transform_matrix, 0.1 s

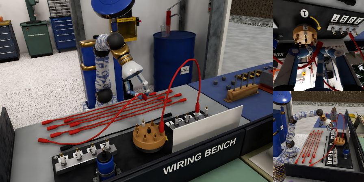R 581 45 196, 54 25 -81, 23 88 42, 9, tips 0 -17 145, 8 9 145, -3 9 142. Base. Camera 1258 -283 592, -82 36 -45, 42 91 -4
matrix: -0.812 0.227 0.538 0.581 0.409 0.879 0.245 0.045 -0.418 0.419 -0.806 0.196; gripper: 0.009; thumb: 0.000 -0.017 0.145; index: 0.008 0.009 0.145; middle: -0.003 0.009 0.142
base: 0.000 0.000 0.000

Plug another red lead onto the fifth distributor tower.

matrix: -0.794 0.087 0.602 0.614 0.289 0.925 0.248 0.031 -0.535 0.371 -0.759 0.197; gripper: 0.011; thumb: 0.000 0.008 0.131; index: -0.016 -0.009 0.123; middle: 0.014 -0.008 0.125
